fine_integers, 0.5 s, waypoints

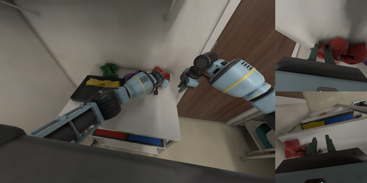R 600 -198 90, 9 16 -98, -100 2 -8, 29. L 709 -99 17, 60 -29 -74, 44 90 0, 22. Base. Head 8 50. Camera 176 11 517, 64 9 -76, 15 -99 0
60045,-19823,9011,-20796,21107,818,2934,70913,-9886,1666,5444,23528,-2068,2179,0,0,0,1460,8665

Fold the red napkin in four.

60078,-19804,9010,-20797,21110,823,2934,71131,-9315,1372,5446,23567,-1991,1039,-1,-10,1,1461,8665
